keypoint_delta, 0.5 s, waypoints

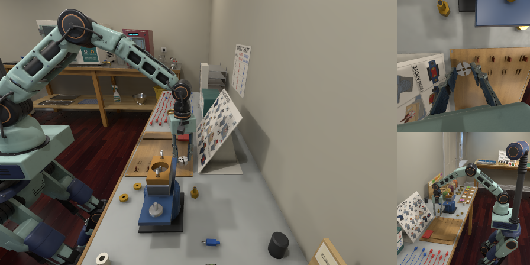R -52 451 635, 0 100 0, -96 0 -28, 41. Base. Camera 514, 2 47 88, 100 -3 0

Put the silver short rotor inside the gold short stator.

R481323409497499492505500509 B500500500
